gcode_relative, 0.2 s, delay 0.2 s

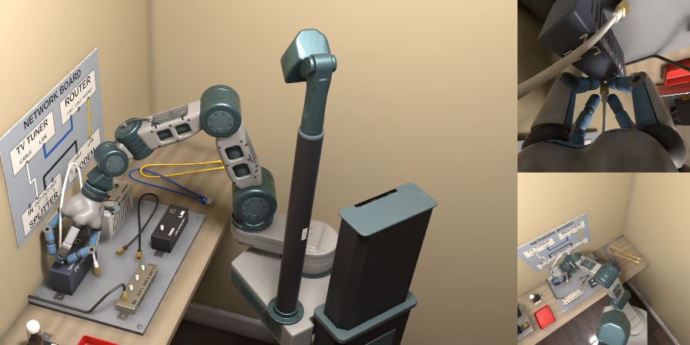R 306 575 116, -11 58 -81, -80 43 42, 26, tips 0 -22 158, 23 0 157, 0 22 158, -23 0 157. Base. Camera -910 912 1312, 64 -47 -61, -55 -83 7

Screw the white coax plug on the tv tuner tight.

G91 G1 X0.0 Y0.2 Z-0.1 A0.1 B0.0 C-2.4 S1.3
M100 (thumb) 0.0 0.5 0.1
M100 (index) -3.6 0.0 0.0
M100 (middle) 0.0 -4.4 0.1
M100 (ring) 3.3 0.0 0.1
